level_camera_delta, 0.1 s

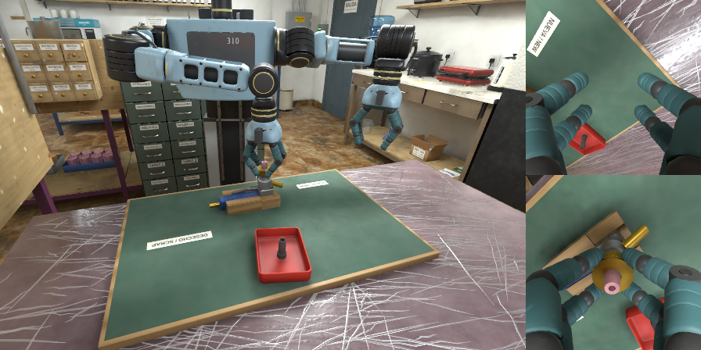R 8 316 631, 3 100 2, 96 -2 -29, 15, tips 19 -16 130, 19 15 130, -19 15 130, -19 -15 129. L 276 237 639, -4 100 -8, 88 0 -48, 45, tips 19 30 131, 19 -31 131, -19 -30 131, -19 30 131. Base. Camera 435, 1 47 88, 100 -1 0

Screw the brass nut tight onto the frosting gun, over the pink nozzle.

R501507500500500500485t498519492i504462473m505467481r504538471 L500500500500500500501t500500500i500500500m500500500r500500500
